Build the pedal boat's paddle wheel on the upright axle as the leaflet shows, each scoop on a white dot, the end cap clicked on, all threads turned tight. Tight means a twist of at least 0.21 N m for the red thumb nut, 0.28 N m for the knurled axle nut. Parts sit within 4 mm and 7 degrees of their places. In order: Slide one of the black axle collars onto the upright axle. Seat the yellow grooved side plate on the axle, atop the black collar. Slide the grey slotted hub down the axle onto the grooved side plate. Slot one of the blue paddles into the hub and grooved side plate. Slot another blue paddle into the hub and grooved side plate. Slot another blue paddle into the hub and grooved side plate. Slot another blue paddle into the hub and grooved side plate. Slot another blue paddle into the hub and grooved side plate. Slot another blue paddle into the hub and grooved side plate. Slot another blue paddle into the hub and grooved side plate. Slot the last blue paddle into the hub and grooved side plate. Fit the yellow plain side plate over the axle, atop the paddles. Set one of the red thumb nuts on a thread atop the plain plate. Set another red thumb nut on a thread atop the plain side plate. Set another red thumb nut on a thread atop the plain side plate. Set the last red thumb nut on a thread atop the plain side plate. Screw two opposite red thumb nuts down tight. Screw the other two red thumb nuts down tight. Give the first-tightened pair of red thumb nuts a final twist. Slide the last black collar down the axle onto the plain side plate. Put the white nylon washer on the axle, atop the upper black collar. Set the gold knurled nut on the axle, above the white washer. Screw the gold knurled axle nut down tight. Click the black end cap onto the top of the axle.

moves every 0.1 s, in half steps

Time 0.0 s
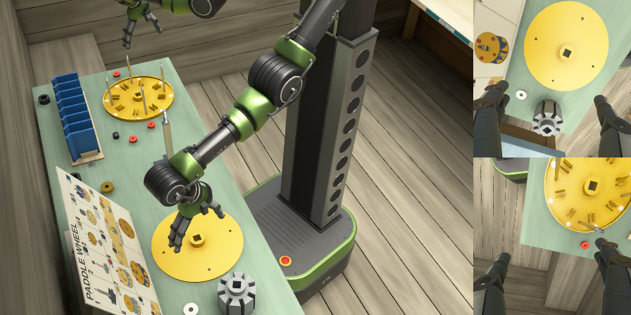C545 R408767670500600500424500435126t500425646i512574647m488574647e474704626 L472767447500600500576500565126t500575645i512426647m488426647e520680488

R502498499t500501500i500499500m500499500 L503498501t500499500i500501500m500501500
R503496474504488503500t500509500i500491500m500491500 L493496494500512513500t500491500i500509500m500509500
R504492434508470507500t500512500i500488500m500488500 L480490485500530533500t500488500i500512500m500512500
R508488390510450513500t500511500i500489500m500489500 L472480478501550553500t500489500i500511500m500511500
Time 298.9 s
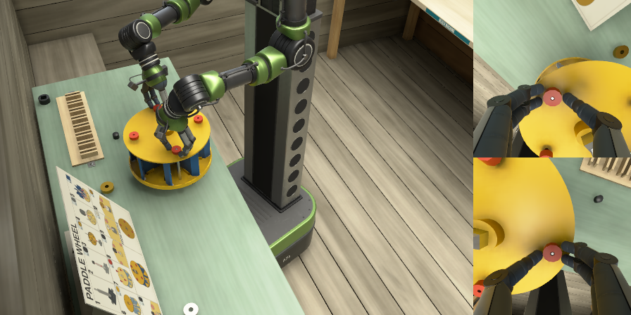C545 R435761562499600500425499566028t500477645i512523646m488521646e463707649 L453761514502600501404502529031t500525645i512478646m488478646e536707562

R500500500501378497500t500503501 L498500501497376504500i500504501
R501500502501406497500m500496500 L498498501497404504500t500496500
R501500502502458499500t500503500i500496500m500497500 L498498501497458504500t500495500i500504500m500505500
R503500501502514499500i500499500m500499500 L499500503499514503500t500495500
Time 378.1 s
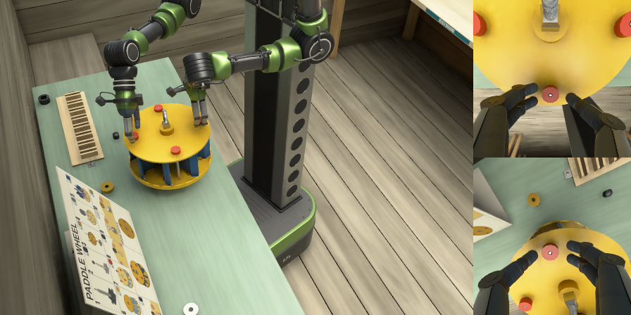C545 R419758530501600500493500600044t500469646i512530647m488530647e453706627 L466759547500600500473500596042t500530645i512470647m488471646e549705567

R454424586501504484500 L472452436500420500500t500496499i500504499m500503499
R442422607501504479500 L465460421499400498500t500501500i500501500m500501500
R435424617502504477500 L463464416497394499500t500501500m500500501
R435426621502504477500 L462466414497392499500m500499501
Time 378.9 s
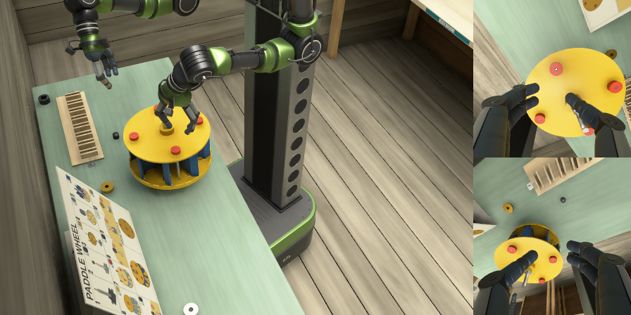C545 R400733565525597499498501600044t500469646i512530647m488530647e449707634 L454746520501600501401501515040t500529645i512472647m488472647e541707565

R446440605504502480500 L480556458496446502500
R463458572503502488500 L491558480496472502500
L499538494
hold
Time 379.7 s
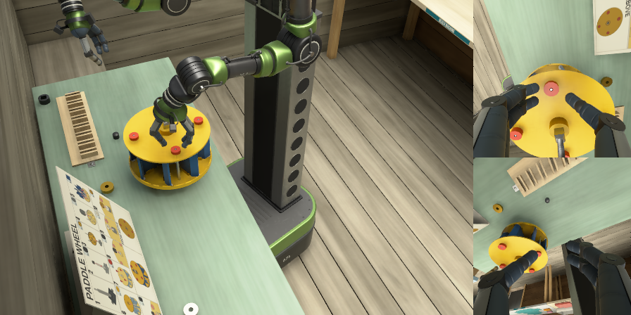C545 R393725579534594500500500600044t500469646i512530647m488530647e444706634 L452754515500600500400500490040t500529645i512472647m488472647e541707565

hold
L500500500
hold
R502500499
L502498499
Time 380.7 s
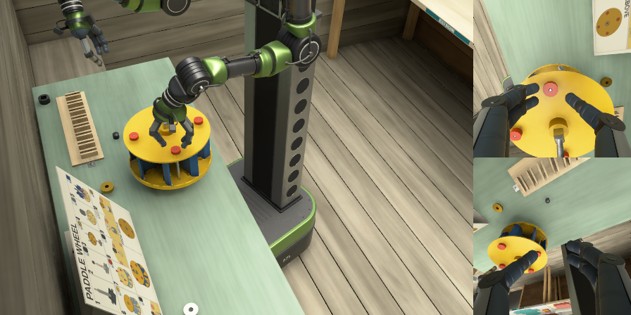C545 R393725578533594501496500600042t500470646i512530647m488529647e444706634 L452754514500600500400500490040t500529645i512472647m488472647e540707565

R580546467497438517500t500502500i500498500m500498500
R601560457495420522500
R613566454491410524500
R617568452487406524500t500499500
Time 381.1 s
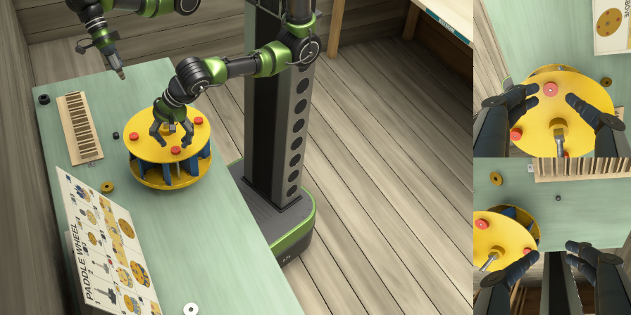C545 R409735572518598510453499588039t500472645i512528646m488528647e451707636 L452754514500600500400500490040t500529645i512472647m488472647e540707565

R617570454483406521500
R617572454482406517500
R610572457480410514500
R599574462481420511500
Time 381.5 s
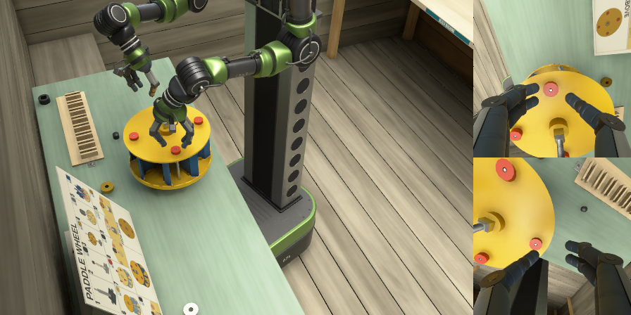C545 R427747564502600506415499552040t500471645i512528646m488528647e458707640 L452754514500600500400500490040t500529645i512472647m488472647e540707565

R576562473483440506500
R544538486490464502500
R520516495
R505504502497496499500
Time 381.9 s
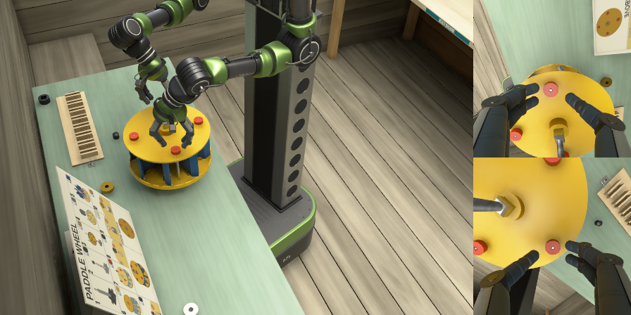C545 R435754561500600501406499533040t500471645i512528646m488528647e459708642 L452754514500600500400500490040t500529645i512472647m488472647e540707565

hold
hold
L501508502500492500500t500498501i500502500m500502500
L503518501500486500500t500497499i500503499m500504499
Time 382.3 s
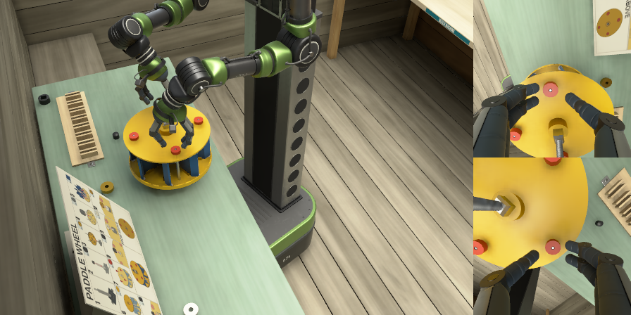C545 R435754561500600500406500533040t500471645i512528646m488528647e459708642 L452754514500600500401500489040t500529645i512472647m488472647e540707565

L504524503500480500500t500498500i500502500m500502500
L504526503501480502500
L501526502501478502500
L501526502501480502500t500497500i500504500m500504500
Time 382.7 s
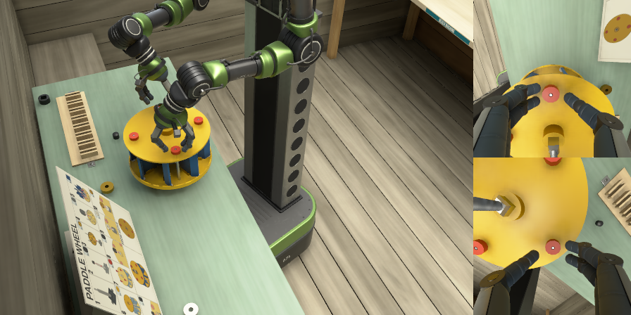C545 R435754561500600500406500533040t500471645i512528646m488528647e459708642 L452759514500600500403500477036t500527645i512474647m488474647e542707565

L503518501500484500500t500489500i500512500m500513500
Lt500489500i500512500
Lt500490500i500510500m500506500
Lt500497499i500503499m500504498
Lt500488495i500509496m500511495
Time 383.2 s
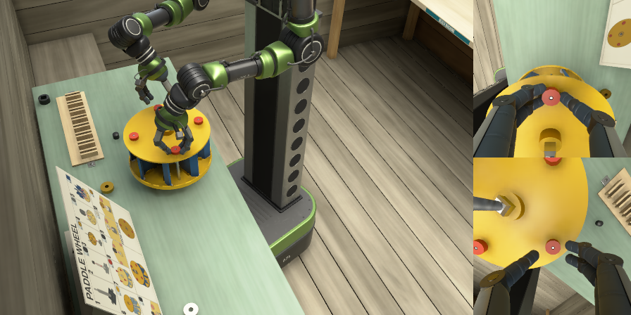C545 R435754561500600500406500533040t500471645i512528646m488528647e459708642 L452761514500600500404500471020t500519646i512482648m488482648e542707565

Lt500480490i500515493m500518492
L501500502t500484493i500512495m500514495
L501500502500506500500t500484493i500512495m500514495
R503498501 L502500504500536500500t500482492i500514494m500516494
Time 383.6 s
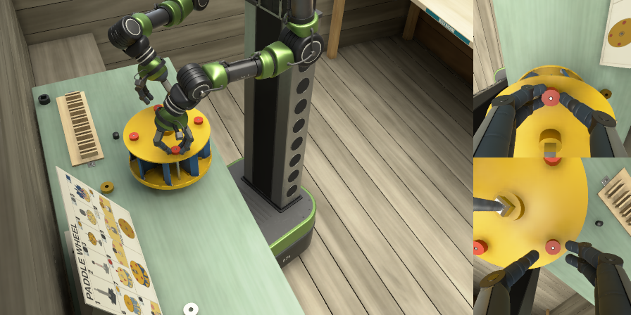C545 R435754561500600500406500533040t500471645i512528646m488528647e459708642 L452761514500600500404500472018t500518645i512483646m488483647e542707565

L502502504500572500500t500480491i500516494m500518493
L501502502500600500500t500479490i500517493m500519492
L501500502499606503500m500518493
L502498499499580503500m500515494
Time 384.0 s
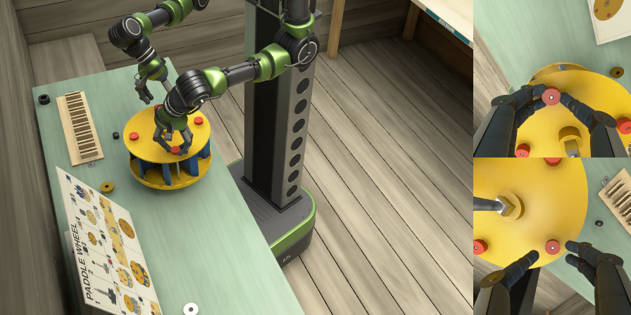C545 R435754561500600500406500533040t500471645i512528646m488528647e459708642 L452761515501600500401501517017t500519645i512483646m488486646e538707564

hold
Li500519493m500510496
L499498494501506502500
R502500499
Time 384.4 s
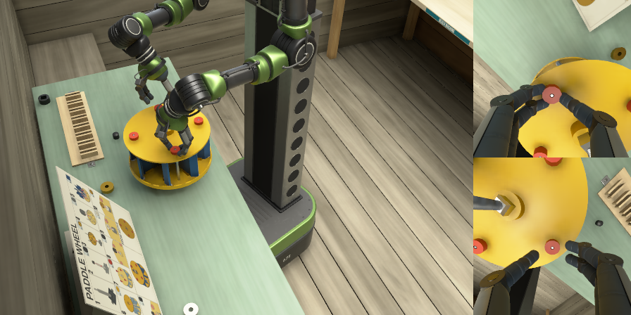C545 R435754561500600500406500533040t500471645i512528646m488528647e459708642 L452761516500600500407500536015t500518644i512482646m488489645e536707563

hold
hold
L501498493498538501500i500520492m500508497
L501498493498574501500
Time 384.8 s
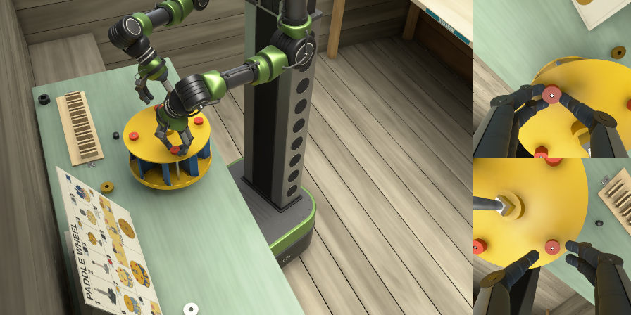C545 R435754561500600500406500533040t500471645i512528646m488528647e459708642 L452761516500600501408500539015t500518644i512482646m488490645e536707562

L499498494498604501500
L498498492498608501500m500505498
L498498490501582502500
L493498490i500520493m500507496
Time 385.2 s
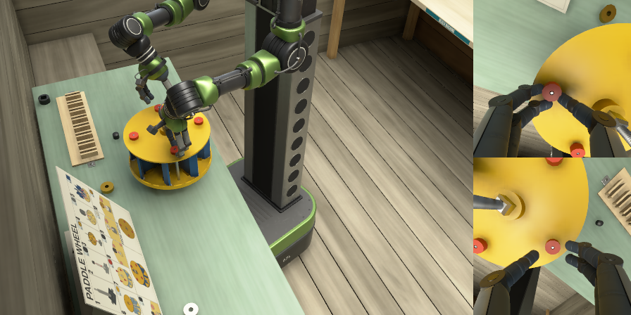C545 R435754561500600500406500533040t500471645i512528646m488528647e459708642 L453761516500600500442500582012t500516644i512479646m488495643e529707557

hold
hold
hold
R500508500500494500500 Lt500485494i500516495m500503498
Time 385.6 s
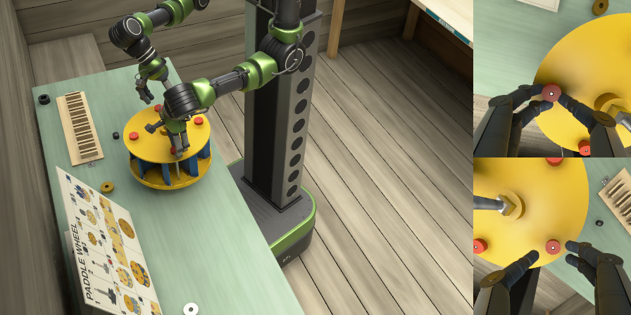C545 R435754561500600500406500533040t500471645i512528646m488528647e459708642 L453761516500600501449499586012t500516644i512480646m488495643e528707556

R500518500500486500500t500504499i500497499m500497499 L492498493t500495498i500506498m500501499
R500524500500480500500t500502500i500498500m500498500 L492496493t500501500i500499500m500499500
R501528502500478500500t500504499i500497499m500497499 L492492493t500502500i500498500m500498500
R501526502500478500500t500500501i500499501m500500501 L492492493498500501500t500503500i500497500m500497500
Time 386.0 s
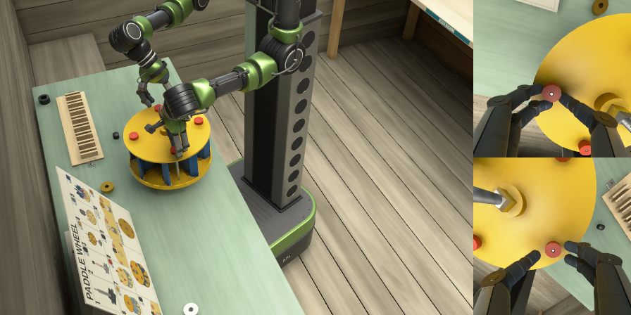C545 R435757561500600500403500524035t500474645i512526646m488526646e459708641 L453761516500600501449499586015t500519644i512478646m488494643e528707555

R501526502500478500500t500503501i500497501m500497501 Lt500503500i500496500m500495500
R501518502t500511501i500489501m500489501 Lt500512501i500491500m500478502
Rt500512500i500488500m500488500 Lt500514501i500494500m500474502
Rt500503499i500497499m500497499 Lt500509501m500473502
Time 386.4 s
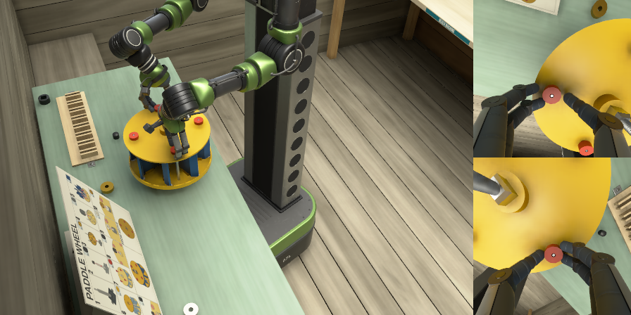C545 R435761561500600500401500515021t500481646i512519647m488519648e458707640 L452760515500600500449500586037t500529645i512471647m488478645e527707555

Rt500509496i500494497m500493497 Lt500502500m500488501
Rt500517492i500488495m500486494 Lt500499500m500499501
R501498502500506500500t500523489i500484494m500482493 L504498503m500505501
R501500502500536500500t500516493i500489496m500487495
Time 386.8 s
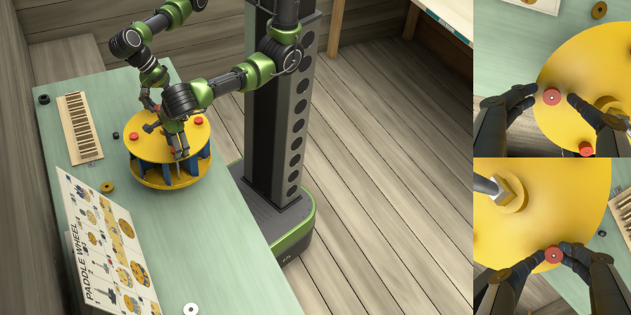C545 R435761561500600500401500515019t500482645i512517646m488519646e458708640 L452761515500600500449500586045t500531645i512470646m488468646e527707555

R501500502500572500500
R501500502498600501500t500514495i500491497
R501500502497606499500t500516493i500490496m500484494
R502498504497578499500t500518492i500490496m500482493
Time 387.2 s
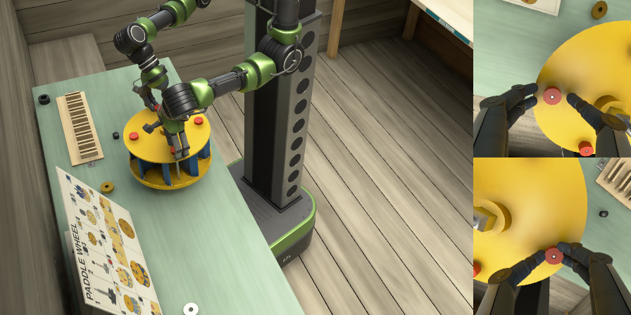C545 R435761561500600500418500558017t500483644i512515645m488519646e462707647 L452760515500600500449500586044t500531645i512470646m488470647e527707555

R502498504499544498500t500520491i500489496m500481493
Ri500490496m500480492
hold
hold
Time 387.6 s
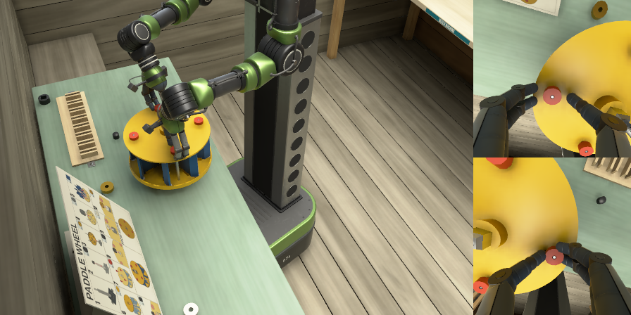C545 R435761561500600500430500571017t500483644i512514645m488520646e463707650 L452761515500600500449500586044t500531645i512470646m488470647e527707555

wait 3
L502498504
hold
hold
R503500507500538500500 L504498503
R503500505500576500500
